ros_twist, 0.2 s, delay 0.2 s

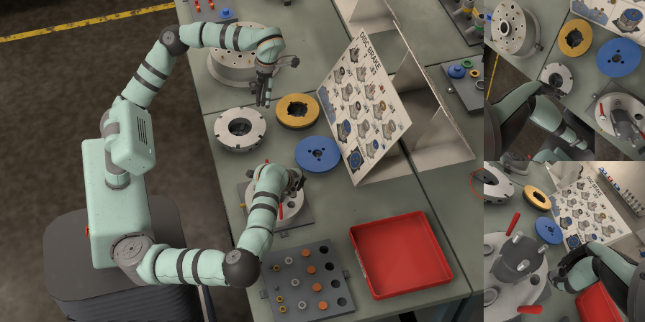R 543 -62 1020, 1 -1 -100, 83 56 0, 17, tips 13 24 104, 18 55 105, 3 54 105. L 522 170 1148, -26 -68 -69, 4 -72 69, 81, tips 13 11 103, 18 -89 104, 3 -90 105. Base. Camera 281 -1041 2545, 8 59 -80, 97 -22 -7

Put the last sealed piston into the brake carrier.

right_twist: {linear: {x: 0.001, y: 0.006, z: -0.079}, angular: {x: 0.00, y: 0.00, z: 0.00}}
right_gripper: {position: 0.003}
right_thumb: {thumb_x: 0.000, thumb_y: 0.000, thumb_z: 0.000}
right_index: {index_x: 0.000, index_y: 0.000, index_z: 0.000}
right_middle: {middle_x: 0.000, middle_y: 0.000, middle_z: 0.000}
left_twist: {linear: {x: 0.001, y: -0.002, z: 0.000}, angular: {x: 0.00, y: 0.00, z: 0.00}}
left_gripper: {position: 0.081}
left_thumb: {thumb_x: 0.000, thumb_y: 0.000, thumb_z: 0.000}
left_index: {index_x: 0.000, index_y: 0.000, index_z: 0.000}
left_middle: {middle_x: 0.000, middle_y: 0.000, middle_z: 0.000}
cmd_vel: {linear: {x: 0.000, y: 0.000}, angular: {z: 0.00}}
